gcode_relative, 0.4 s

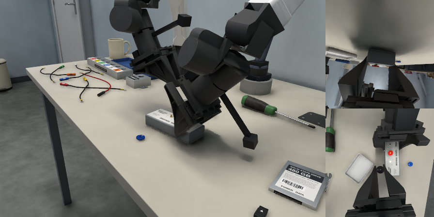R 363 30 106, -10 47 -88, 95 31 6, 19. L 395 110 21, 13 -70 -71, 99 16 2, 56. Camera 739 499 292, -53 -75 -39, -81 58 0

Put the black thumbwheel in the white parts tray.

T1 G91 G1 X-72.7 Y-27.8 Z-29.7 A-6.8 B3.2 C2.8 S8.7
T2 G91 G1 X0.0 Y-0.1 Z0.0 A0.0 B0.0 C0.0 S45.6
